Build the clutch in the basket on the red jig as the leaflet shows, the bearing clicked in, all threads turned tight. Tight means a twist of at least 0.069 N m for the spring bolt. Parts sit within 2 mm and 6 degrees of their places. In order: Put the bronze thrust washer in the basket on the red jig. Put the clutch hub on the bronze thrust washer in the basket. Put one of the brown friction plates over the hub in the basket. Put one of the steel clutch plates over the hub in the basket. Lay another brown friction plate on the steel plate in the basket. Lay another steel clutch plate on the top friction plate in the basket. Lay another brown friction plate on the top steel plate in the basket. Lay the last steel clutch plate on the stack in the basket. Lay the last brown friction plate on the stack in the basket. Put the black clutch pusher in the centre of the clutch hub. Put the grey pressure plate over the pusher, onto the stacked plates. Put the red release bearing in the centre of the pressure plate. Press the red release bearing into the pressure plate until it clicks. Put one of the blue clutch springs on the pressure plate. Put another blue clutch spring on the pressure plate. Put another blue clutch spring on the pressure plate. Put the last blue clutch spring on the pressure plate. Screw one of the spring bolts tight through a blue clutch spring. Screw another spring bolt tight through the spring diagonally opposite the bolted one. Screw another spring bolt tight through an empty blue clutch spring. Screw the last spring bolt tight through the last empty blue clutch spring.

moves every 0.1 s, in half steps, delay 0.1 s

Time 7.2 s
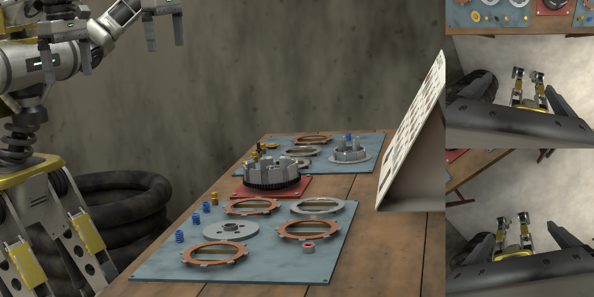C513 R409545659500600500449500414110e357503610 L459538720500600500449500414110e454495791

hold
B505500497
B516500491
B531500482
B545499475
L504502496 B553498470
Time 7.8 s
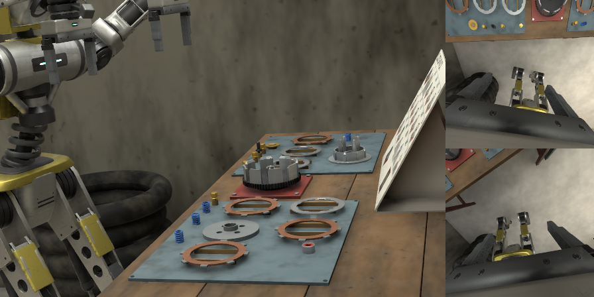C513 R415545650500600500445500417110e362503604 L469538709500600499445500417110e467495780

B554498469
R499500499 B551499471
B542499476
B529499483
B514500491
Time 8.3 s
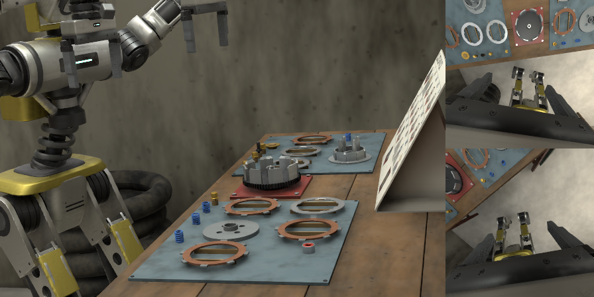C513 R429545630500600500437500422110e370504590 L488539683499600500437500422110e493495754

L496498504 B507500503
R499498504 B512500520
B523501536
L507502498 B535502550
R506502500 L504502501 B543502560
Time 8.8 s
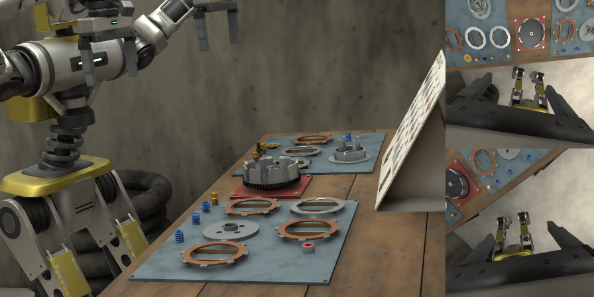C513 R444545629500600500444500417110e390503582 L497538687500600500445500417110e496495758

B547502565
B548503565
B545503562
B538502554
B528501541
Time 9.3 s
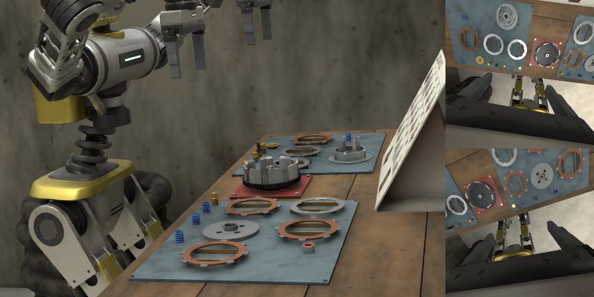C513 R482545631500600500466500406110e440503573 L520539700500600500466499406110e502496769

B517501525
hold
R496498499 L497498497
L497498497
hold
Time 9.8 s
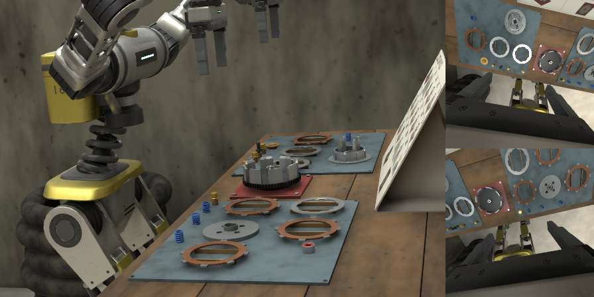C513 R488545632500600500470500405110e449504573 L523538703500600500470500405110e502495771

hold
hold
hold
R498514484500508500460 L499516513500494500460
R498528465500520500460 L499534527500488500460
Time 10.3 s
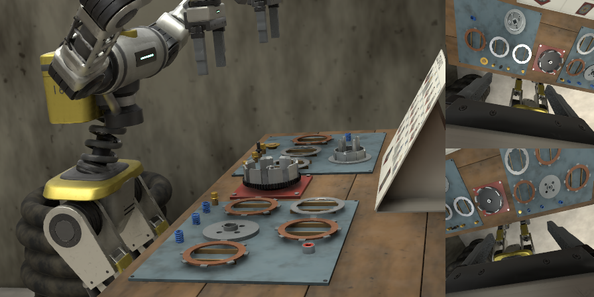C513 R488546631500600500468500405105e448504572 L523540704500600500472500404102e502496772

R495544445500532500460 L498554542500482500460
R493556429500538500482 L498568557500476500489
R493562421500542500500 L497576564500474500500e481548560
R493564421500544500500 L497578564500474500500e477548556
R493564421500544500500 L497578564500474500500
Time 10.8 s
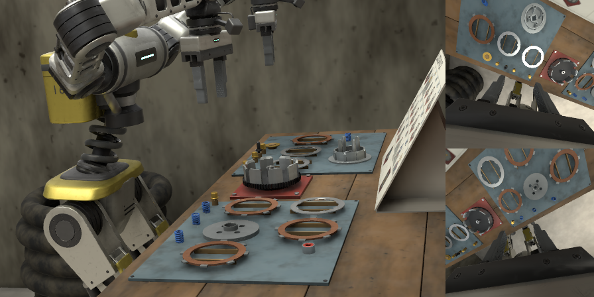C513 R486561612500600501436500423056e435517561 L523558719500600500493500400060e498508787

R493564421500544500500 L497578564500472500500
R493564421499544501500 L498578562500472500500
R492564420497544500500 L498576562501474501500
R492564420499544499500 L497578564501474501500
R494562419500544500500 L497578564501472499500
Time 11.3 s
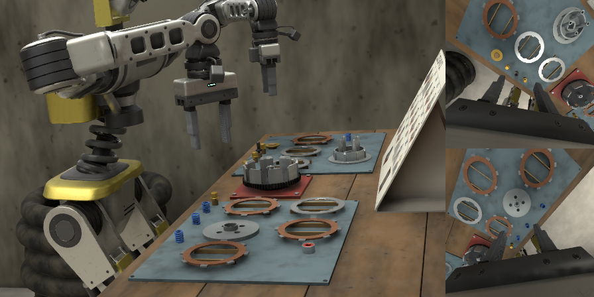C513 R484580589500600500410500457056e420530557 L522580736499600499519500402060e489527801

R494562419500544500500 L497578564501472499500
R494564419499544499500 L497576564500474500500
R493564421497544500500 L498576562500474500500
R493564421499544501500 L498572557503474500500e454534516
R495564422500544500500 L499560538503484500500e473512510
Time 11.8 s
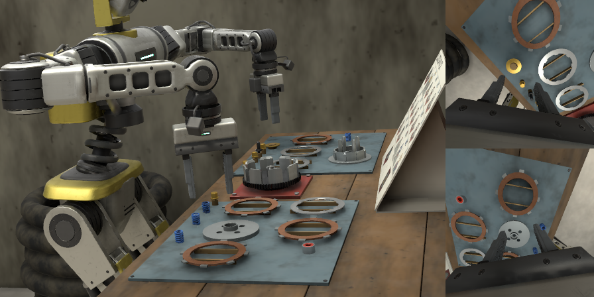C513 R482597567499600500400499498056e412536557 L521602754500600500544500410060e474543808

R493560427499542499500 L500542520500492500500e487498507
R495550451499528499500 L500522508
R498538476500512500500
R500520492500504500500
hold
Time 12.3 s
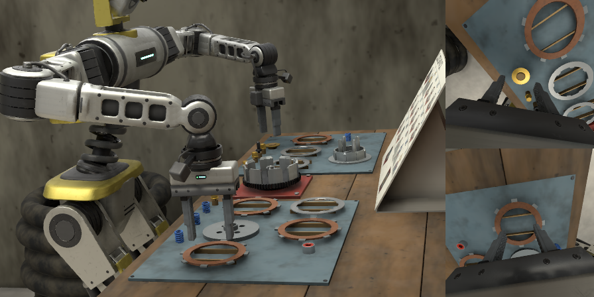C513 R481610555500600500402500521056e411538557 L521608756500600500547500412060e472542809

R500500500
hold
L499502499
L501514499
L503526497
L503530497
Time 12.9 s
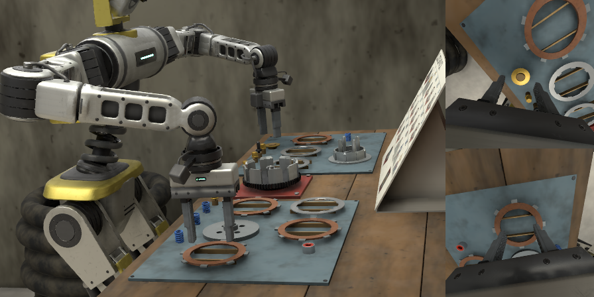C513 R481610555500600500402500521056e411538557 L521610756500600500547500412060e473542808

L501528499
L500524500
L500516500
L500508500
hold
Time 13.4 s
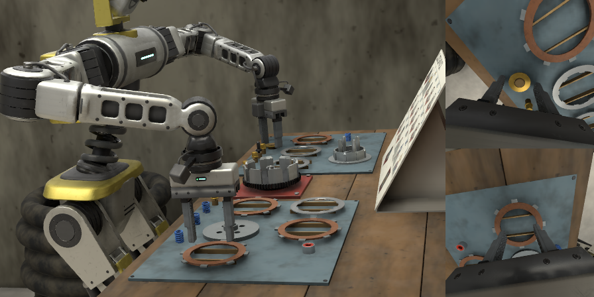C513 R481610555500600500402500521056e411538557 L521616756500600500547500412060e475541808

hold
L500500500500500500480
hold
hold
hold
L500500500500500500497
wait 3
L500480500
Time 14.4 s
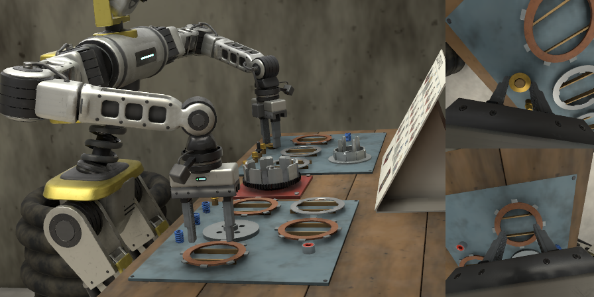C513 R481610555500600500402500521056e411538557 L521616756500600500547500412043e475541808

L500458497
L500448483
L497450463
L495466434
L494484408
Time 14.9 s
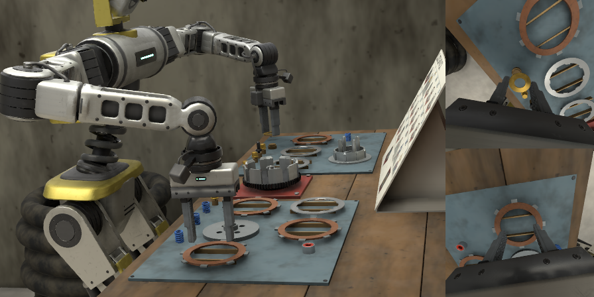C513 R481610555500600500402500521056e411538557 L521605750500600500547500412043e480539806

L493494398500500500500
L491494397
L491494397
L491492397
L491494397
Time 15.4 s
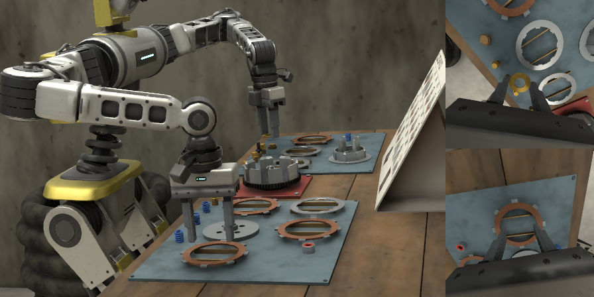C513 R481610555500600500402500521056e411538557 L519603722500600500547500412043e506531788

L493494395
L493494395e562482399
L493492398e549480397
Re499496501 L493492398
L491492397
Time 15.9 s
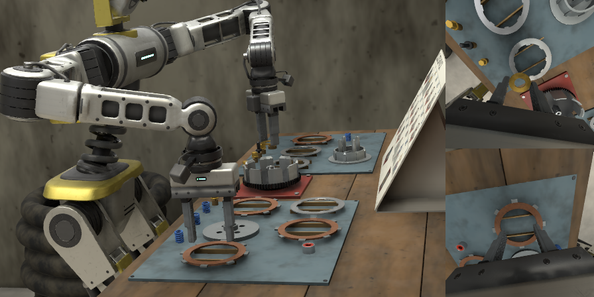C513 R481610555500600500402500521056e411538557 L517601693500600501547501412043e522526759

L491494397
L493496398
L493496404
L492502414
L495516445
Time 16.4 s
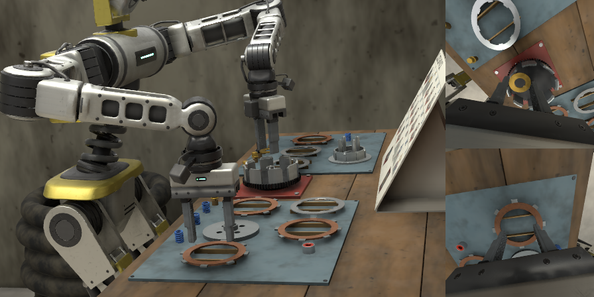C513 R481610555500600500402500521056e411537557 L514599665500600500547501412043e526527732

L500528477
L501522496
hold
hold
hold
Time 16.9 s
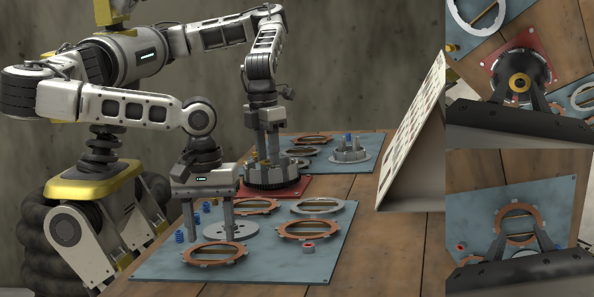C513 R481610555500600500402500521056e411537557 L514604660500600500547500412043e526530729

hold
L503500500
L504502499
L503506500
L500510500
L500510500
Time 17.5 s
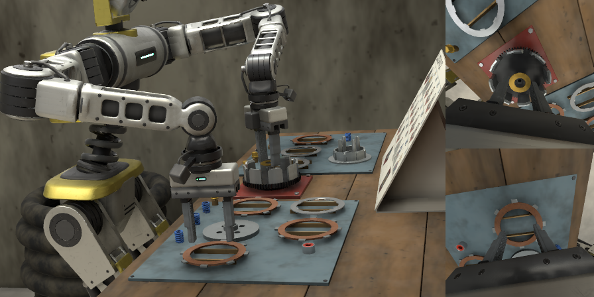C513 R481610555500600500402500521056e411537557 L514605660500600500547500412043e526531729

L500510500
L500510500
L500510500
L500510500
L500510500
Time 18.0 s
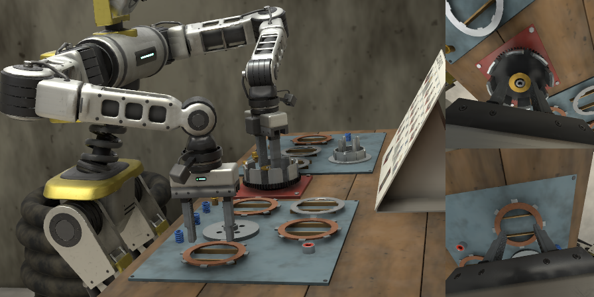C513 R481610555500600500402500521056e411537557 L514608660500600500547500412043e526532728

L500510500
L500508500
L500508500
L500510500
L500510500
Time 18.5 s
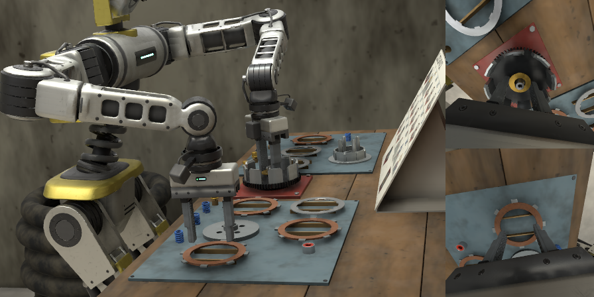C513 R481610555500600500402500521056e411537557 L514610660500600500547500412043e526534728

L500510500
hold
hold
hold
L500500500500500500511
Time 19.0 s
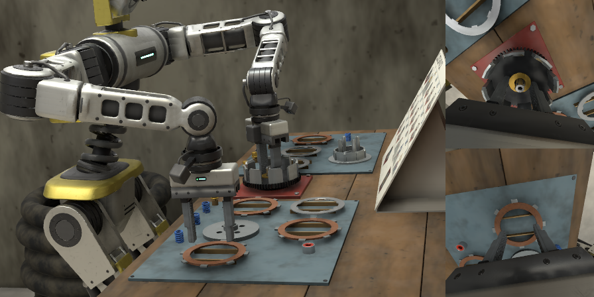C513 R481610555500600500402500521056e411537557 L514612660500600500547500412043e526534728

hold
hold
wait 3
L500488500
L500470500
L501454501
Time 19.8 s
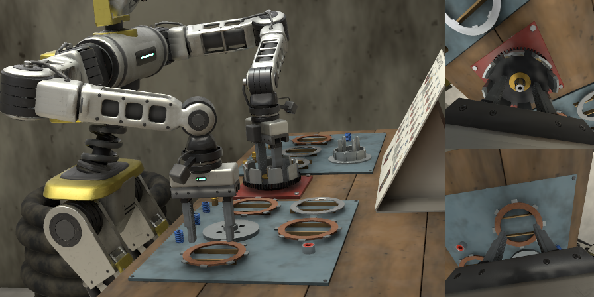C513 R481610555500600500402500521056e411537557 L514610660500600500547500412054e526533728

L506442506
L523446519500502500500
L547466540500506500500e499480547
L565486557500508500524e498486559
L573494562500506500500e498500565
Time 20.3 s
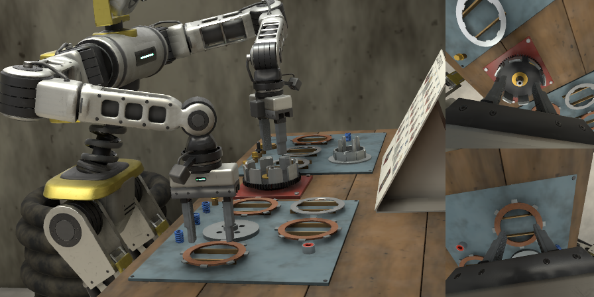C513 R481610555500600500402500521056e411538557 L522598666500600500544500410054e526527738

L575496564500506500500e497508561
L575500567500508500500e494506558
L575498567500508500500
L576496565501508499500
L576498565501508499500
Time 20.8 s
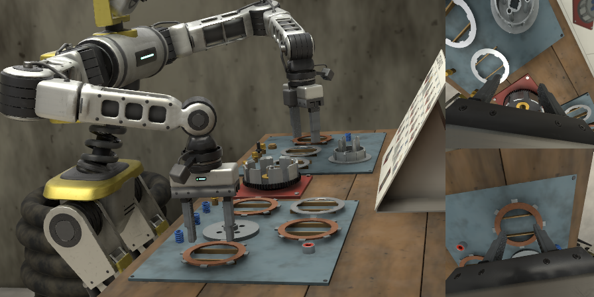C513 R481610555500600500402500521056e411538557 L542597685500600499538499408078e524528754

L576498565500508500500
L576498565500508500500
L573498565501508499500
L559504551501506499500
L537516531
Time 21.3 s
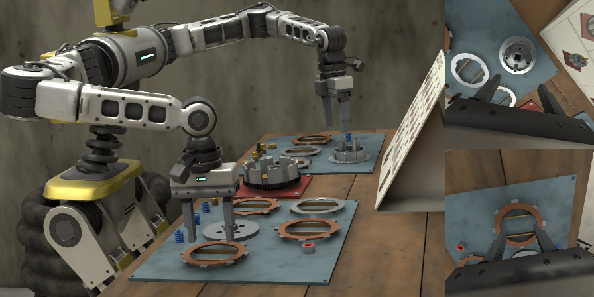C513 R481610555500600500402500521056e411538557 L563596702500600500531500405078e522531761

L517518514
hold
hold
hold
L500500500
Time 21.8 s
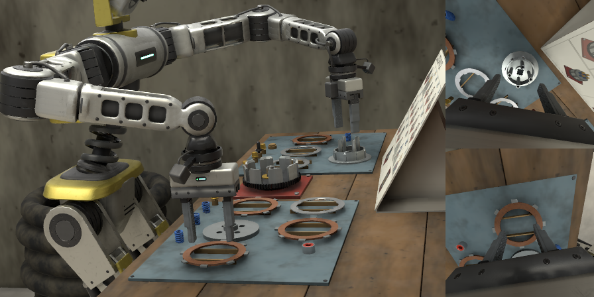C513 R481610555500600500402500521056e411538557 L566599705500600500531500405078e522532761

L500502500
L503516500500498500500
L503530500500496500500
L501538499
L501538499500498500500
L500530500e504504490
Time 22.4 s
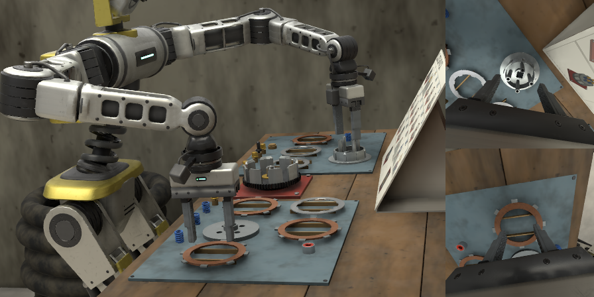C513 R481610555500600500402500521056e411538557 L567606705500600500532500405078e523536760

Re500494500 L500520500e499502496
L500508500
hold
hold
L500500500500500500472
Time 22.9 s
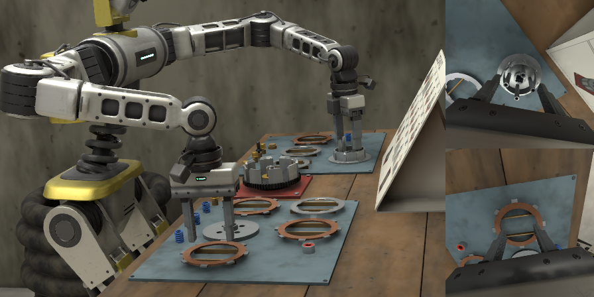C513 R481610555500600500402500521056e411537557 L567609705500600500533500406078e523536759

hold
hold
hold
hold
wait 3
L500480500
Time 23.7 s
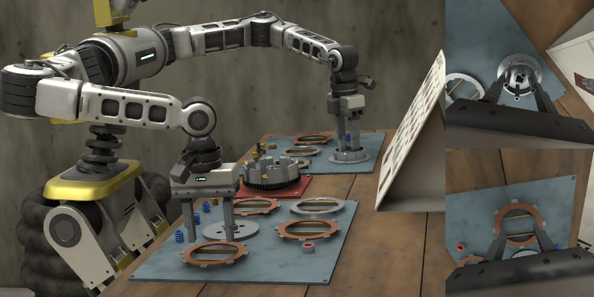C513 R481610555500600500402500521056e411537557 L567609705500600500533500406059e523536760

L497460497
L483448483
L464450468500498500500
L444462451500494500500
L431472439500492500500
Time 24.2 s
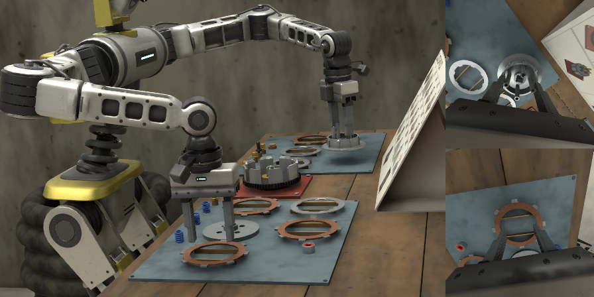C513 R481610555500600500402500521056e411537557 L559598699500600500535500406059e523531760

L425478436501494501500
L424480435500494503500e507478465
L424478435499492501500
L424478435500492500500
L424478435500494500500
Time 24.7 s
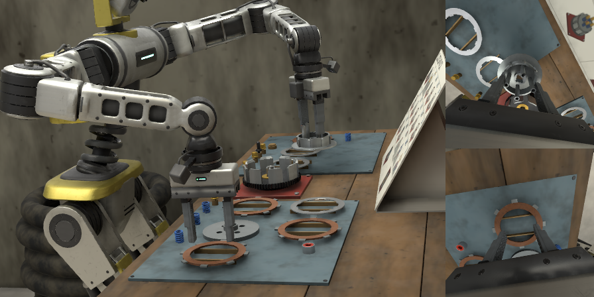C513 R481610555500600500402500521056e411537557 L538592681500600500541500409059e524525750

L425480436500494500500
L425478436500494500500
L427480435500494500500
L435492443499494501500
L448510456499494501500
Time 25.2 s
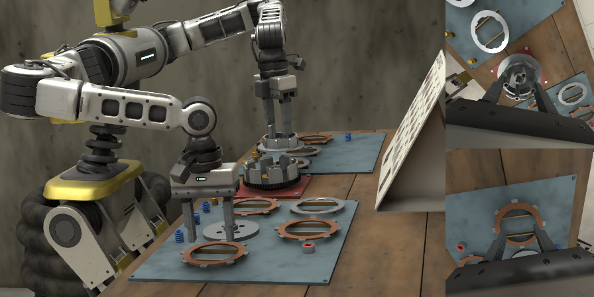C513 R481610555500600500402500521056e411537557 L518588663500600501547501412059e525522734

L471526475e500504472
L491532492
L501522501
hold
hold
